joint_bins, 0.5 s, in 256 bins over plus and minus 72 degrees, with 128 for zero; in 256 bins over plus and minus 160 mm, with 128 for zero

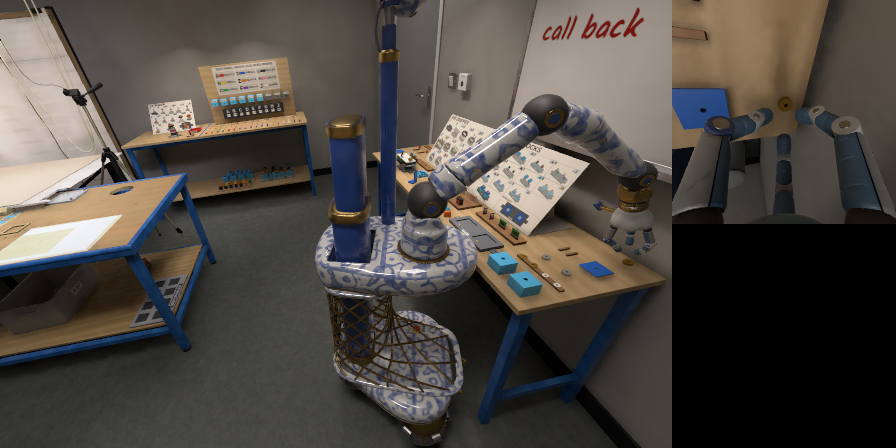R joints -13 45 -4 83 5 34 7, 669 105 791, 31 5 -95, 95 -2 31, 31, tips 0 -23 147, 21 12 146, -20 12 146. Torso joints 430. Base. Camera -1 -765 1392, -23 82 -53, 97 22 -9

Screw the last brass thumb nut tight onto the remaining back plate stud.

127 132 127 125 129 127 132 56 128 128 128 128 128 128 128 128 128 128 128 128 128
